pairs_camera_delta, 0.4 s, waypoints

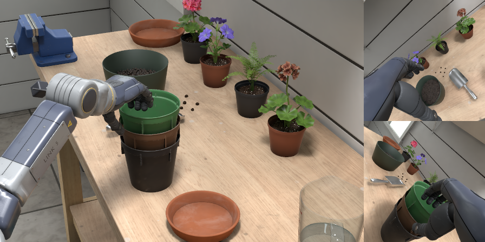R -113 -10 1236, 21 60 77, 35 -78 52, 51, tips 15 14 125, 21 81 126, 4 78 125, -13 77 122, -28 79 110. L -205 -330 1379, 0 87 49, -93 18 -33, 96, tips 15 12 123, 21 -106 124, 4 -106 125, -13 -107 122, -28 -104 102. Camera 790, 0 -87 -49

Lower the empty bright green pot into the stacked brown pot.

R: position x=-6 y=-47 z=-58 rotation rx=+0.0 ry=-0.4 rz=-0.4 grip=+32 thumb thumb_x=+0 thumb_y=-16 thumb_z=+0 index index_x=+0 index_y=+15 index_z=+0 middle middle_x=+0 middle_y=+18 middle_z=+0 ring ring_x=+0 ring_y=+19 ring_z=+0 little little_x=+0 little_y=+17 little_z=-4 | L: position x=+0 y=+0 z=+0
